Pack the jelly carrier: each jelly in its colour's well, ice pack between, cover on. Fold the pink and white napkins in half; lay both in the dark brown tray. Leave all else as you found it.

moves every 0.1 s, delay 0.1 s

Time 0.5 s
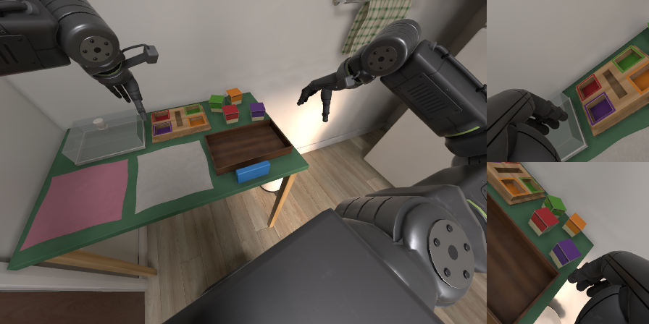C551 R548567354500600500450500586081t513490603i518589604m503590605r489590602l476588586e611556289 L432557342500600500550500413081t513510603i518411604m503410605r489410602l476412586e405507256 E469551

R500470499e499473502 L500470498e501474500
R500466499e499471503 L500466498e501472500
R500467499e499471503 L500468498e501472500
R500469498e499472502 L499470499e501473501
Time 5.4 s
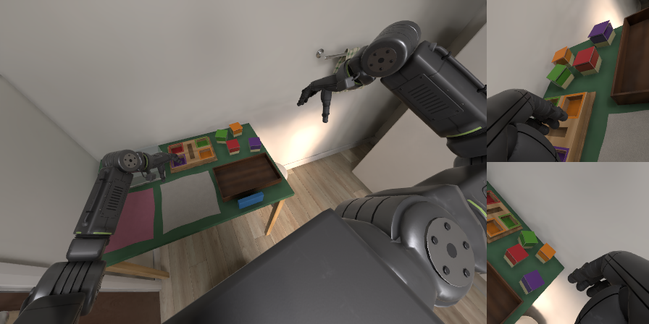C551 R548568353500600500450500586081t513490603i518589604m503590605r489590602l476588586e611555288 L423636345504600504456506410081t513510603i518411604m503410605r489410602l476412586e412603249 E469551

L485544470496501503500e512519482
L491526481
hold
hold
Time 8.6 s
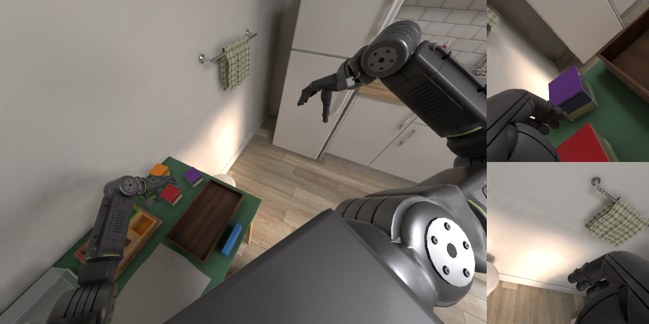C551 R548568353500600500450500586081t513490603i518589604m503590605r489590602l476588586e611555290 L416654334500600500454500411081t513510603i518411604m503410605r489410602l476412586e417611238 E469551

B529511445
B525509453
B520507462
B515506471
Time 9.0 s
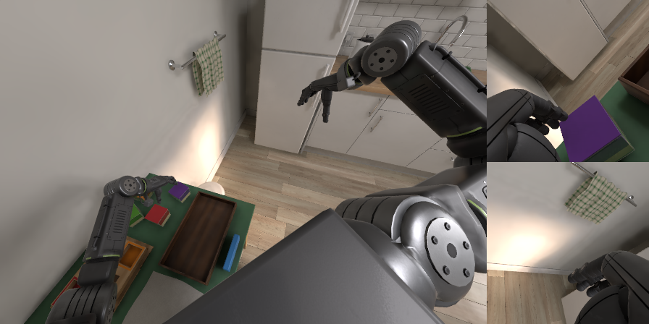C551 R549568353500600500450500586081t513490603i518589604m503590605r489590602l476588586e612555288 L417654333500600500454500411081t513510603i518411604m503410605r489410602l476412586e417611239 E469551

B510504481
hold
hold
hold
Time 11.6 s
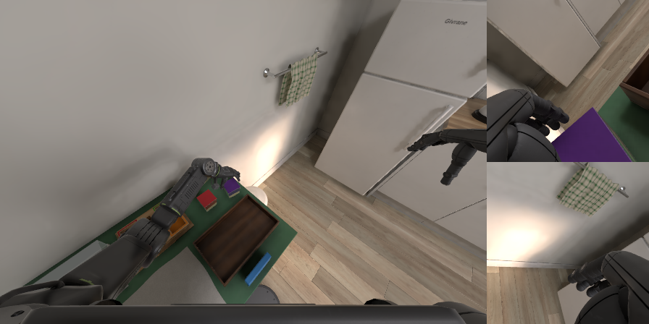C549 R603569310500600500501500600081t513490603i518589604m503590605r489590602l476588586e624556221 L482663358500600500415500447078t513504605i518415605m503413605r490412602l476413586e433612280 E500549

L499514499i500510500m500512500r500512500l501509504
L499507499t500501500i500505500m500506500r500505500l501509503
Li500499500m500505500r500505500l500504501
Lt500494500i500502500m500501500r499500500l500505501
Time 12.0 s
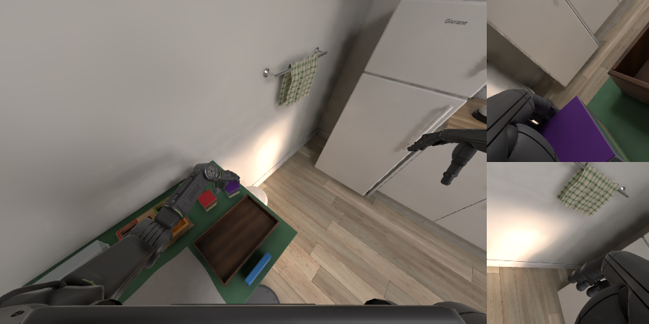C549 R603569310500600500501500600081t513490603i518589604m503590605r489590602l476588586e624556221 L482669358500600500415500448061t513498605i518425605m503424605r490424602l477423591e434612280 E500549

Lt500487500i500504500r500501500
Lt500482499i500507500m500501500r500501500
Lt500486500m500502500r501502500
Lt500488500i500508501m500503500
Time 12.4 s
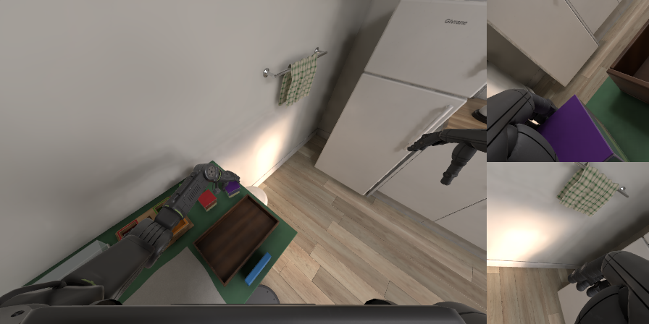C549 R603569310500600500501500600081t513490603i518589604m503590605r489590602l476588586e624556221 L482669358500600500415500448058t513496604i518425605m503424605r489424602l477428592e435612280 E500549

L499492499m500504500r500503500
L499480499
L494465495500497500500
L487452489500493500500
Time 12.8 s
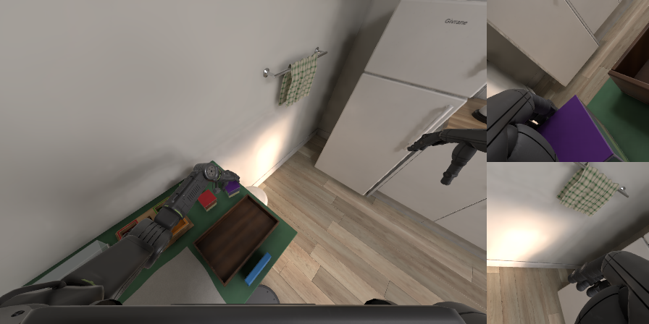C549 R603569310500600500501500600081t513490603i518589604m503590605r489590602l476588586e624556221 L482667358500600500415500448058t513496604i518425606m503425605r489424602l477428592e434612280 E500549

L477452479500488500500
L467461472500483500500
L461476466499479500500
L458487464499477500500
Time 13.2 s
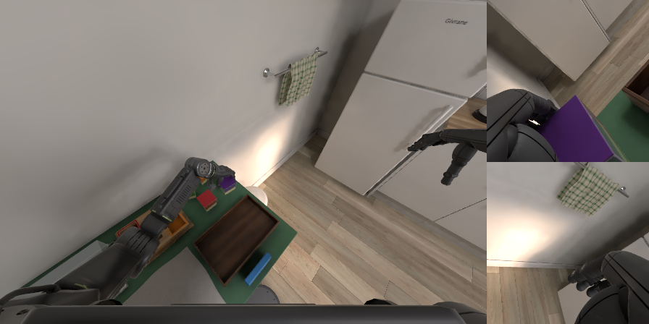C549 R603569309500600500501500600081t513490603i518589604m503590605r489590602l476588586e624556221 L476653353500600501421500439058t513496604i518425606m503425605r489424602l477428592e425614273 E500549

L457495463500476500500
L456498463500476500500
L456499462500476500500
L456499462500477500500
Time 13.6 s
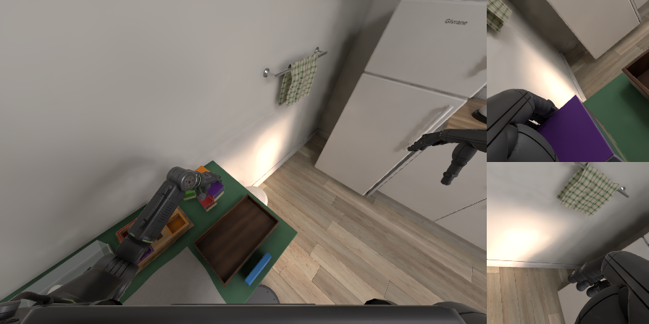C549 R604569310500600500501500600081t513490603i518589604m503590605r489590602l476588586e624556221 L463650342500600501440500420058t513496604i518425606m503425605r489424602l477428592e415618259 E500549

L456500462500477500500
L456500463499476500500e489501449
L456500463499476500500e493500449
L456500463499476500500
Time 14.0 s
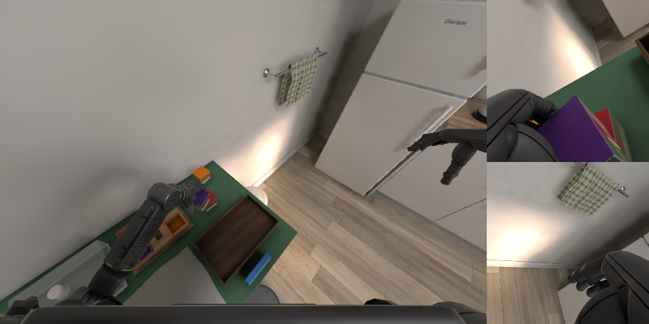C549 R604569310500600500501500600081t513490603i518589604m503590605r489590602l476588586e624556222 L449650331500600501462501407058t513496604i518425606m503425605r489424602l477428592e409619242 E500549

L456500462500476501500
L456500462500476501500
L456500462500476501500
L455500462500476501500
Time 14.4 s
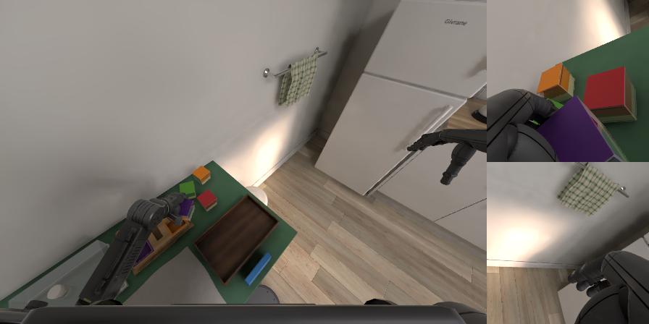C549 R604569310500600500501500600081t513490603i518589604m503590605r489590602l476588586e624556222 L435650319500600501488501401058t513496604i518425606m503425605r489424602l477428592e408618226 E500549

L455500462499476501500
L456500462499476500500
L456500462499476500500
L456500462500476501500
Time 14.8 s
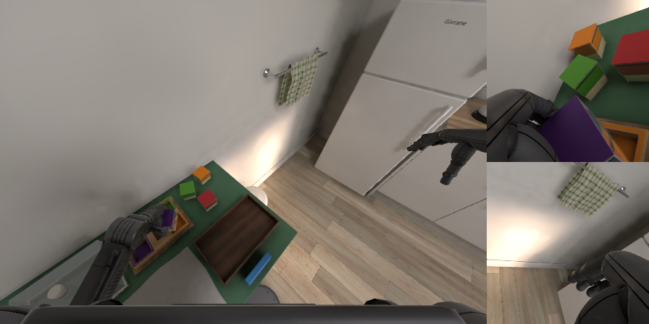C549 R604569310500600500501500600081t513490603i518589604m503590605r489590602l476588586e625556222 L421650308500600500514500401058t513496604i518425606m503425605r489424602l477428592e410615212 E500549

L457501463500476501500
L459503465500476501500
L463506468500476501500
L468511473499477501500
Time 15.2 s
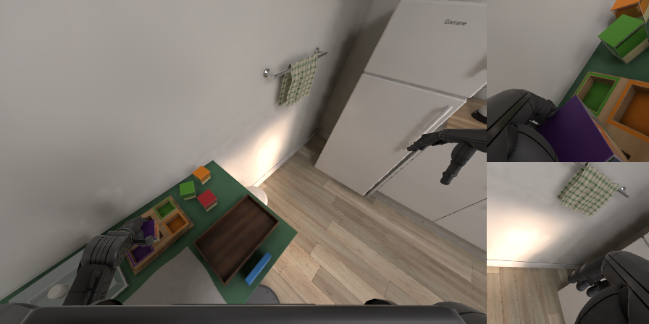C549 R604569310500600500501500600081t513490603i518589604m503590605r489590602l476588586e625556222 L408650297500600501540501408058t513496604i518425606m503425605r489424602l477428592e415612200 E500549

L475515479499478500500
L482518485499480500500e522506497
L489518490500484500500i499507500m500502500r501503500e514505500
L494516494500488501500e507503501
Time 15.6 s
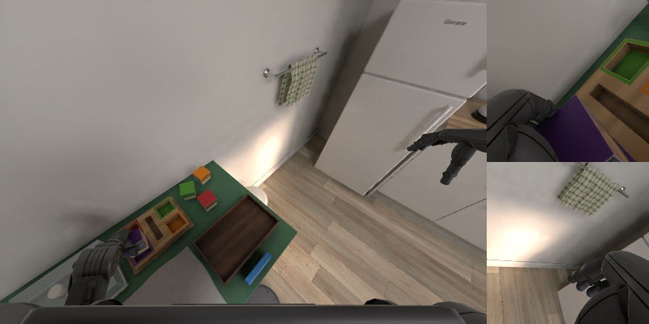C549 R604569310500600500501500600081t513490603i518589604m503590605r489590602l476588586e625556222 L399654290500600500561500421058t513496604i518425606m503425605r489424602l477428592e422613196 E500549

L497512497500492500500e502502501
L498506498500495500500e501501501
Le500500501
hold
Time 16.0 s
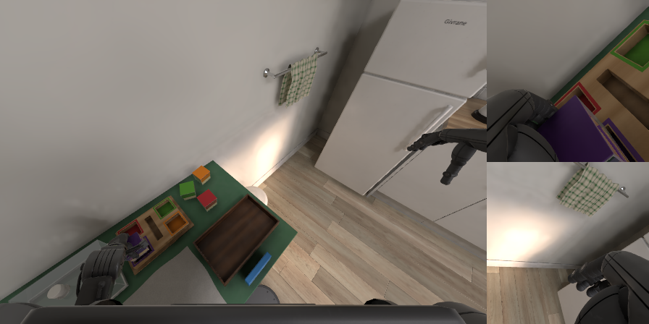C549 R604569310500600500501500600081t513490603i518589604m503590605r489590602l476588586e625556222 L397659288500600500569500428058t513496604i517425606m503424605r490424602l477428592e424614196 E500549

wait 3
L500500500
L499501500
hold
hold
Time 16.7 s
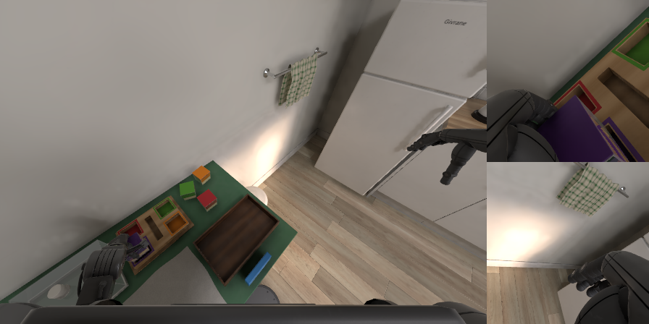C549 R604569310500600500501500600081t513490603i518589604m503590605r489590602l476588586e625556222 L397659288500600500570500429058t513496604i517425606m503424605r490424602l477428592e424614196 E500549

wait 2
L499501500
L499502500500501501500
L499504500501501501500
L499504500
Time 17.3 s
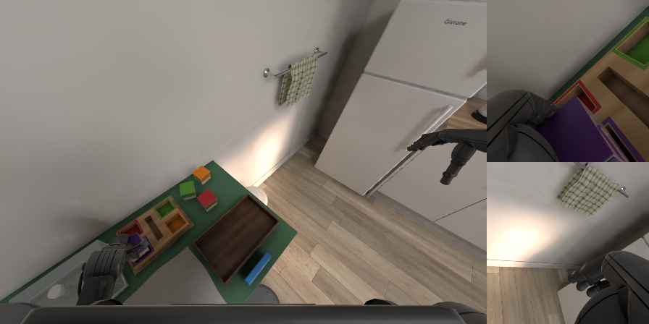C549 R604569310500600500501500600081t513490603i518589604m503590605r489590602l476588586e625556222 L397660288499600500570500428058t513496604i517425606m503424605r490424602l477428592e424614197 E500549

L500505499
L500505499
L500506499
L499506499
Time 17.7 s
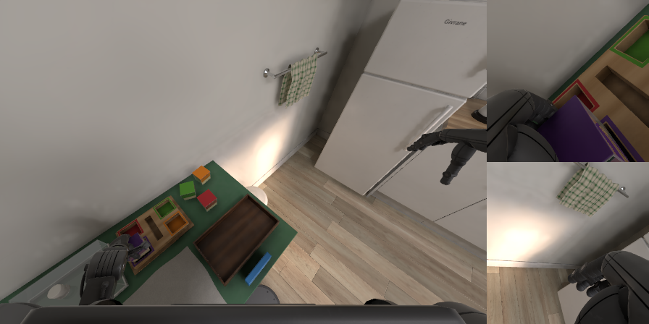C549 R604569310500600500501500600081t513490603i518589604m503590605r489590602l476588586e625556222 L397661289499600501569502428058t513496604i517425606m503424605r490424602l477428592e424614196 E500549

L499506500
L499506500
L499506500
L499506499500500501500
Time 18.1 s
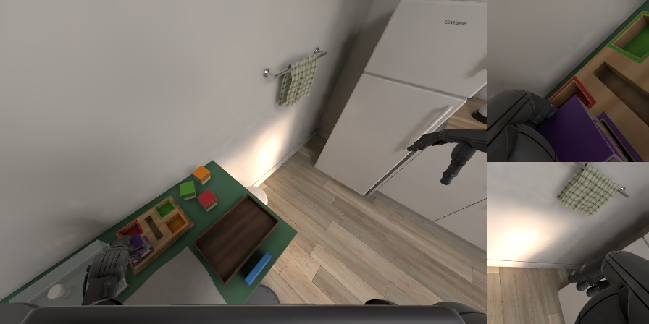C549 R604569310500600500501500600081t513490603i518589604m503590605r489590602l476588586e625556222 L397663288499600501569502428058t513496604i517425606m503424605r490424602l477428592e425614197 E500549

L500506499
L500506500
L500506500e496499500
L499506500e492498500
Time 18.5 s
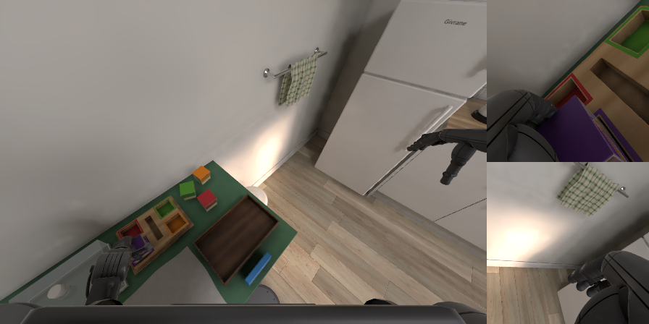C549 R604569310500600500501500600081t513490603i518589604m503590605r489590602l476588586e625556222 L397666288498600501569502428058t513496604i517425606m503424605r490424602l477428592e426615197 E500549

L499504499
Lt500490500i500505500r500502500
Lt500497500i500502500m500501500r500501500
Lt500501500i500499500m500499500r500499500l500499500
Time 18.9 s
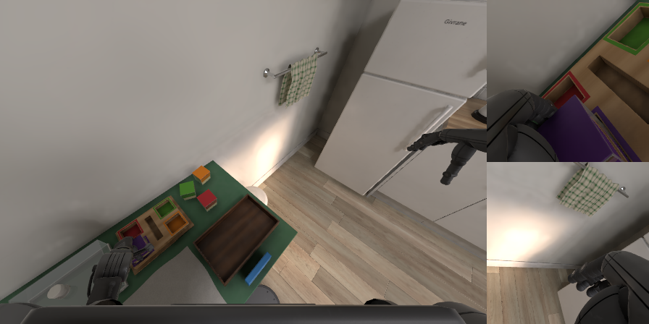C549 R604569310500600500501500600081t513490603i518589604m503590605r489590602l476588586e625556222 L397667289498600501569502428058t513496604i517425605m503424605r490425602l477428592e424614197 E500549

Lt500501500i500499500m500498500r500498500l500498500
Lt500502500i500498500m500498500r500498500l500497500
Lt500502500i500498500m500497500r500497500
Lt500507500i500494500m500494500r500494500l500494498
Lt500508500i500493500m500494500r500493500l500492497
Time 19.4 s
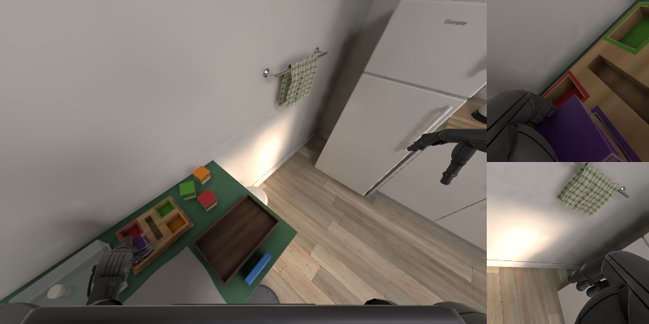C549 R604569310500600500501500600081t513490603i518589604m503590605r489590602l476588586e624556222 L397667288498600501569502428064t513498604i517422605m503422605r490422602l477425592e424614197 E500549

Lt500506500i500492500r500495500l500492497
Lt500502500i500497500
hold
hold
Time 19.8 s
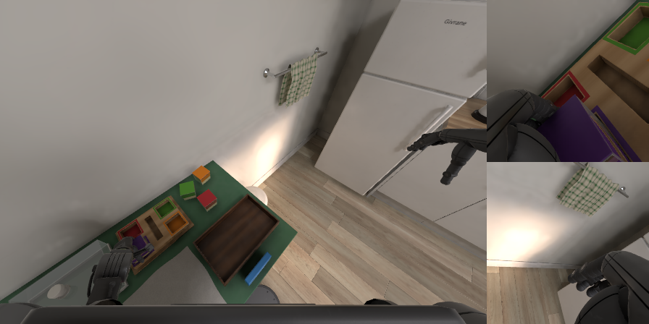C549 R604569310500600500501500600081t513490603i518589604m503590605r489590602l476588586e624556222 L397667288498600501569502428078t513506604i518413605m503416605r490416602l477417588e424614197 E500549

Li500502500
hold
L499494500i500501500
L499481500
L503471507500502499500t500503500i500497500m500496500r500496500l500497498
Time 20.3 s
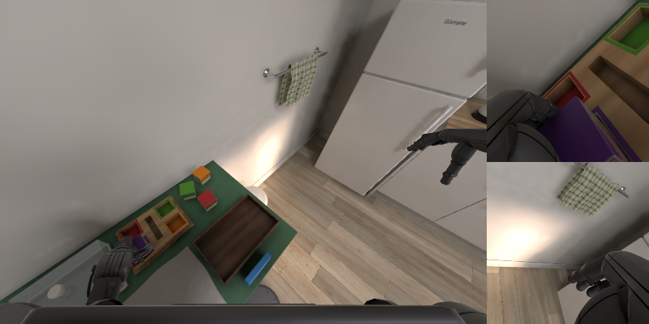C549 R604569310500600500501500600081t513490603i518589604m503590605r489590602l476588586e624556222 L397666288498600501569502428077t513506604i517415605m503416605r490416602l477416588e424614197 E500549

L509466520500504499500
L516471535500507500500r500497500
L522482548500510500500t500501500l500500501
L526492556500512499500
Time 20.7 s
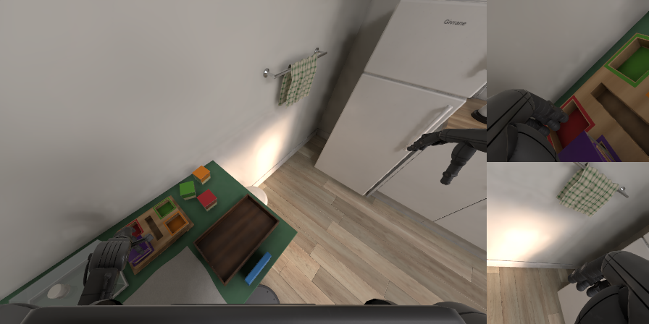C549 R604569310500600500501500600081t513490603i518589604m503590605r489590602l476588586e624556222 L400656296498600501566502425081t513508604i518413605m503413605r490412602l477413586e421615200 E500549

L528497560499512499500l500500501e490517557
L529498562500512499500
L529498562500512499500
L529499562500513499500
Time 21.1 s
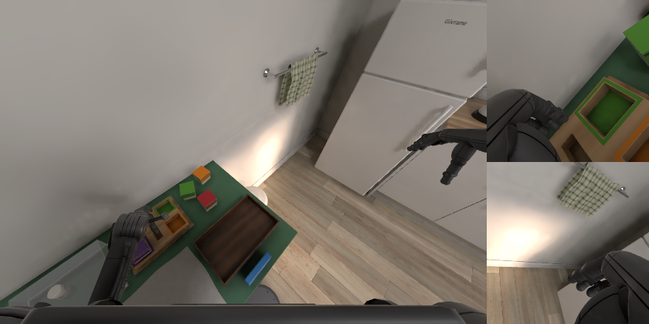C549 R604569310500600500501500600081t513490603i518589604m503590605r489590602l476588586e625556222 L410655315499600500555501417081t513509604i518413605m503413605r490412602l477414587e418621217 E500549

L529499562500513499500
L529499561500513499500
L529499560501512499500
L527499556501512499500
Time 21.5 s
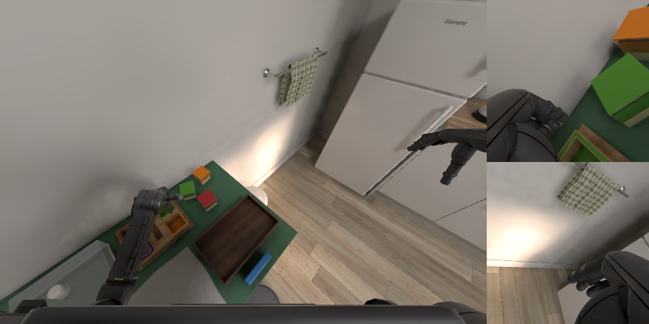C549 R604569310500600500501500600081t513490603i518589604m503590605r489590602l476588586e624556222 L419655334500600499543500410081t513509604i518413605m503413605r490412602l476414586e419623237 E500549

L524499550501510499500
L520499540501509499500
L515499531501507499500
L510499520
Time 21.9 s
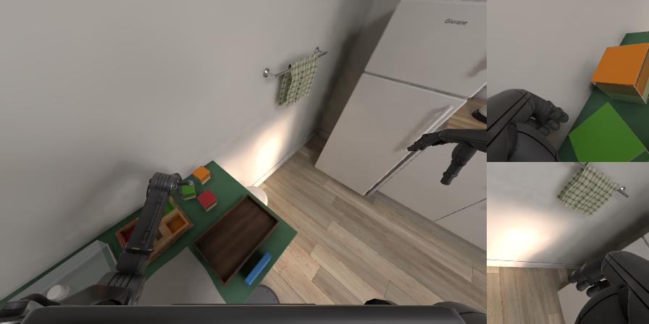C549 R604569310500600500501500600081t513490603i518589604m503590605r489590602l476588586e624556221 L427655350500600500532500405081t513509604i518413605m503413605r490412602l476414586e422622253 E500549

L505499511
L502500504500501500500
hold
hold
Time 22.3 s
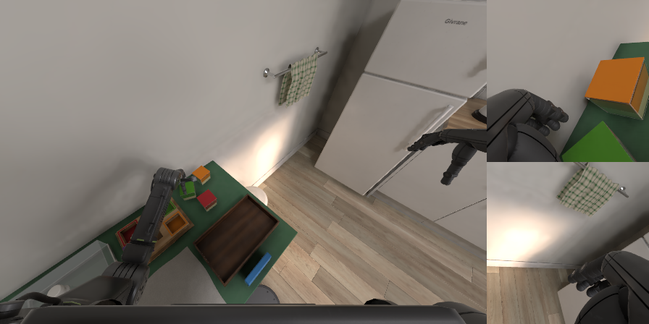C549 R604569310500600500501500600081t513490603i518589604m503590605r489590602l476588586e624556221 L429655354500600500530500405081t513509604i518413605m503413605r490412602l476414586e424621258 E500549

hold
L499510498
L499520498501500500500
L499530497
L499532498t500495501i500503501m500502500r500502500
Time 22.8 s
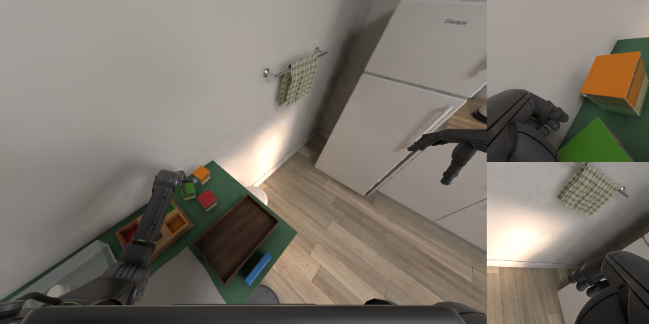C549 R604569310500600500501500600081t513490603i518589604m503590605r489590602l476588586e624556221 L429659354500600500530500404081t513509604i518413605m503413605r490412602l476414586e424621258 E500549

L499529498t500489501i500509501m500508500r500508500l500504502
L499523498t500486501i500512501m500511500r500512500l500507504
L499514499t500489500i500510500m500511500r500511500
Lt500501500m500502500r500505500l500505503
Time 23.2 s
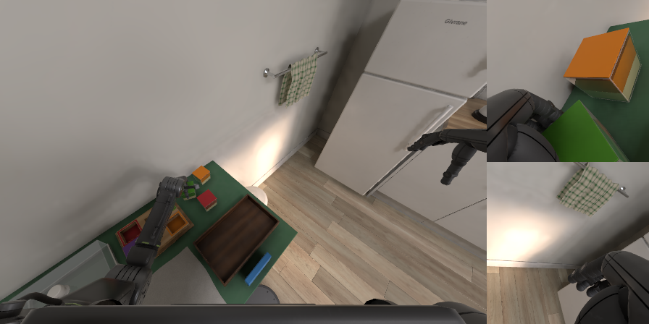C549 R604569310500600500501500600081t513490603i518589604m503590605r489590602l476588586e624556222 L429668354500600500530500404064t513499605i517423606m503421605r490421602l476418589e425622257 E500549

Lt500499501i500496500m500498500
Lt500493501i500498501m500498500
Lt500487501i500500501
Lt500489501i500504501m500501500
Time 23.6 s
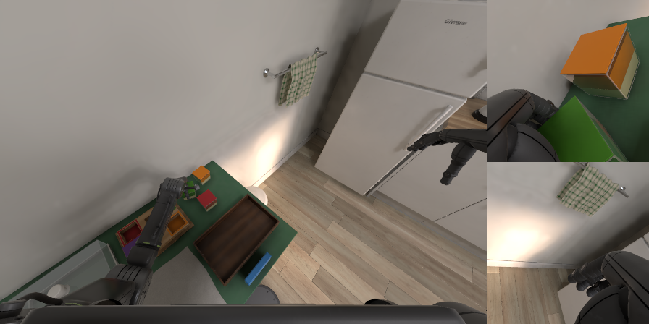C549 R603569310500600500501500600081t513490603i518589604m503590605r489590602l476588586e624556222 L429669354500600500530500404065t513499605i518420606m503422605r490424602l477423591e426622257 E500549

Lt500492500i500508500m500502500r500502500l500499500
hold
L498494498500501500500r500503500
L496481496500503500500i500504501r500504500
L492472492500508500500
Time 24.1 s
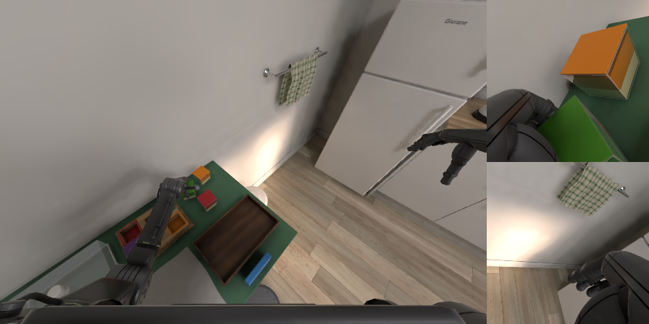C549 R604569310500600500501500600081t513490603i518589604m503590605r489590602l476588586e624556221 L429668354500600500529500404060t513496605i518423606m503423605r490424602l477423591e425622257 E500549

L488471487500514500500
L484476484500519500500
L482483482500522500500
L481489481500524500500
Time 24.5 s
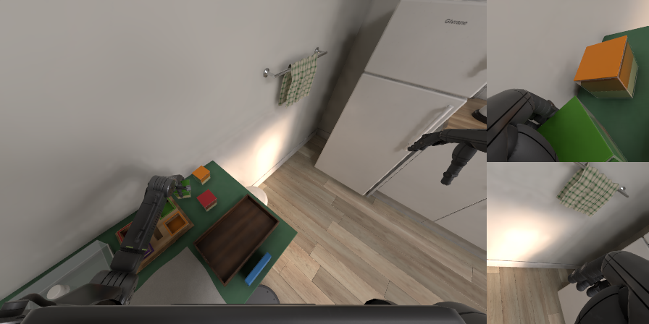C549 R604569310500600500501500600081t513490603i518589604m503590605r489590602l476588586e624556221 L426660350500600500514500401061t513496605i518423606m503423606r490424602l477423591e418621253 E500549

L481492481500524500500e458482484
L481495481500524499500
L481495481500524499500
L481496481500524499500
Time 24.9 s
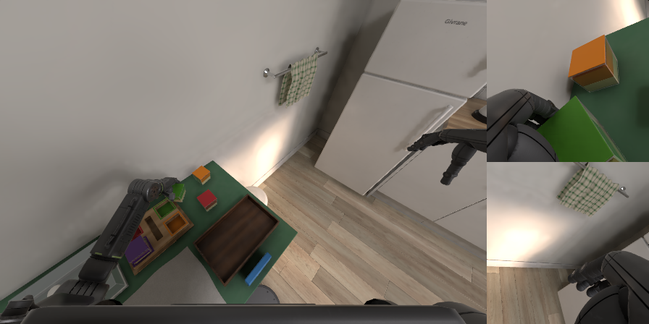C549 R604569310500600500501500600081t513490603i518589604m503590605r489590602l476588586e625556221 L420658344500600500487500401061t513496605i518423606m503423606r489424602l477423591e405616248 E500549

L481496481500524500500
L482497482500524500500
L482497483500524500500
L483499483500523499500
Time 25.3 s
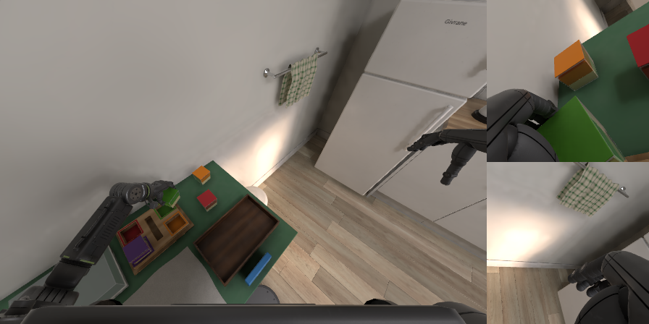C549 R604569310500600500501500600081t513490603i518589604m503590605r489590602l476588586e625556222 L414657339500600500461500408061t513496605i518423606m503423606r489424602l477423591e395609245 E500549

L484500483500523499500
L486501485500522499500
L488502488500519500500
L492503492500516500500
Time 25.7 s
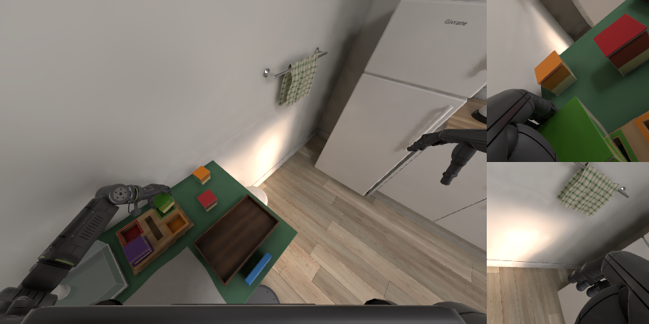C549 R604569310500600500501500600081t513490603i518589604m503590605r489590602l476588586e625556222 L409658334500600500439500421061t513496605i518423606m503423606r489424602l477423591e388603244 E500549

L495504494500512500500
L497504496500508500500
hold
L499500499500502500500
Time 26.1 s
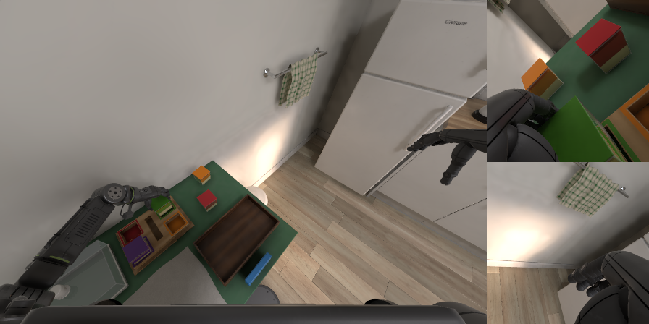C549 R604569310500600500501500600081t513490603i518589604m503590605r489590602l476588586e625556221 L407659332500600500429500429061t513496605i518423606m503423606r489424602l477423591e387602245 E500549

L500499499
L500499499t501492500i499504500
hold
hold
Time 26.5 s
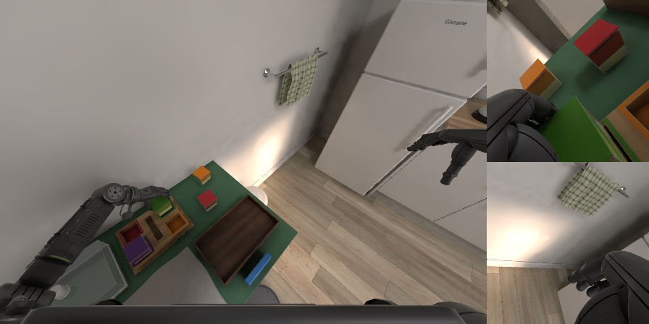C549 R604569310500600500501500600081t513490603i518589604m503590605r489590602l476588586e625556221 L407659332500600500428500430060t513496605i517423606m503423606r489424602l477423591e387602245 E500549

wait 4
L501499499
L501500499501501500500
L501501500
L500502500502502500500t499493501
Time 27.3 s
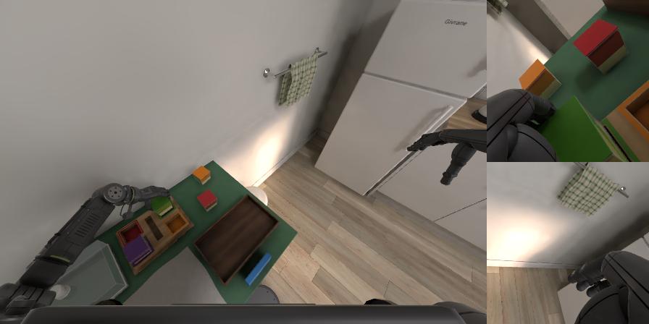C549 R604569310500600500501500600081t513490603i518589604m503590605r489590602l476588586e625556221 L408659332500600500428500431060t513496605i517423606m503423606r489424602l477423591e387602245 E500549

L500503500
L500504500
L500505499
L500505499
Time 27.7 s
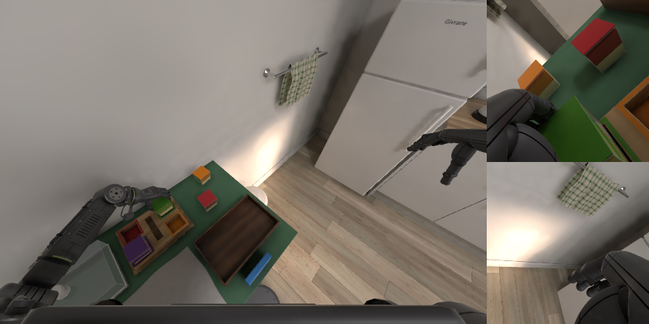C549 R604569310500600500501500600081t513490603i518589604m503590605r489590602l476588586e625556221 L408661332500600502427501432060t513496605i517423606m503423606r489424602l477423591e388602245 E500549

L500506499
L500506499
L500506499
L500505499
